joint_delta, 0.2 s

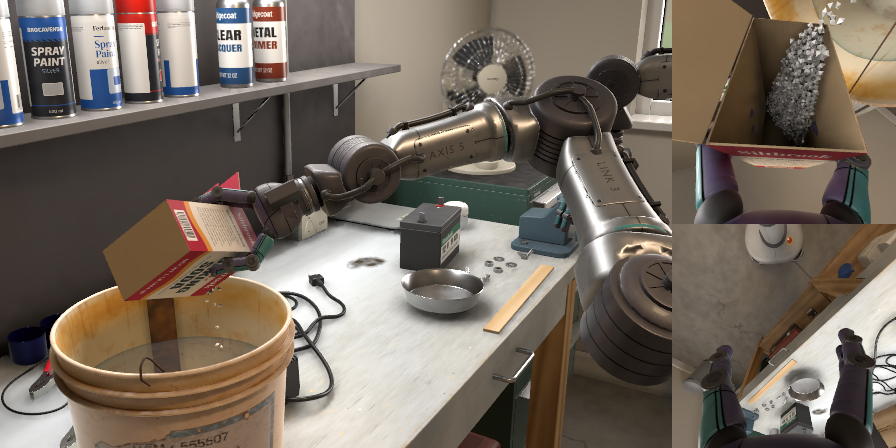R joints 137 -7 58 69 -32 -82 -33, 323 45 274, 0 0 -100, 0 100 0, 83, tips 0 -50 96, 8 49 97, -8 49 97. L joints 122 -14 -82 114 61 -9 -39, 213 534 322, -9 93 -35, -61 -33 -72, 47, tips 0 29 96, 8 -30 97, -8 -29 97. Torso joints 409. Camera -456 545 548, 93 -19 -30, -21 -98 -1

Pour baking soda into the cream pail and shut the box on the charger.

R500500500501500500500500 L500499500501500501500485t500474492i500521496m500524495
